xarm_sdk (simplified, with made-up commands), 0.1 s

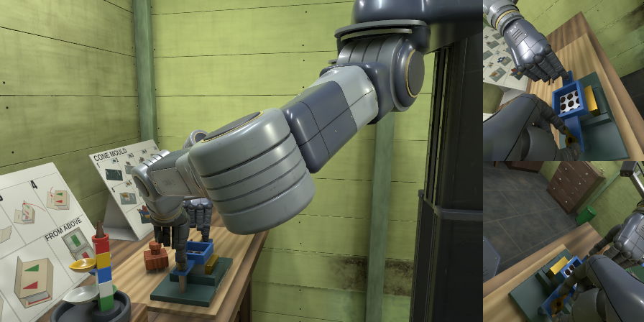R 434 -21 98, -1 0 -100, -32 95 0, 13, tips 10 27 125, 16 65 126, 6 44 74, -10 40 66, -21 39 60. L 440 129 98, 0 0 -100, -28 96 0, 8, tips 24 -31 124, 15 -66 126, 7 -43 70, -10 -41 62, -21 -40 57. Base. Camera 166 764 427, 21 -96 -18, -98 -22 -1
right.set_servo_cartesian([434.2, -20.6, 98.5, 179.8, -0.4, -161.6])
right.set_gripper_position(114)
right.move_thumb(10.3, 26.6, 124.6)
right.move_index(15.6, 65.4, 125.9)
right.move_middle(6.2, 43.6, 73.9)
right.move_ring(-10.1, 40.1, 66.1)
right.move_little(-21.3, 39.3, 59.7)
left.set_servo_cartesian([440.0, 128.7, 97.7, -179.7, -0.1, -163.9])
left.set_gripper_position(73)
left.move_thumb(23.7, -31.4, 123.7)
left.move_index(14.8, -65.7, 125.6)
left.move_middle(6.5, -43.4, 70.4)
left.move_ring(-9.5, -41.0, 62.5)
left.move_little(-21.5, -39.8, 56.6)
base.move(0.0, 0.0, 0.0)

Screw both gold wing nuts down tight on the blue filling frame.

right.set_servo_cartesian([434.5, -20.7, 97.9, 179.8, 0.0, -154.1])
right.set_gripper_position(0)
right.move_thumb(24.9, 32.4, 123.5)
right.move_index(13.0, 65.2, 124.8)
right.move_middle(6.1, 43.7, 73.8)
right.move_ring(-10.1, 40.0, 66.2)
right.move_little(-21.1, 39.3, 59.8)
left.set_servo_cartesian([437.5, 127.4, 97.9, -179.8, -0.1, -156.4])
left.set_gripper_position(0)
left.move_thumb(15.7, -34.4, 122.7)
left.move_index(15.8, -59.7, 123.6)
left.move_middle(6.7, -43.4, 67.1)
left.move_ring(-10.5, -41.0, 59.4)
left.move_little(-21.5, -40.8, 54.4)
base.move(-0.1, 0.0, 0.0)
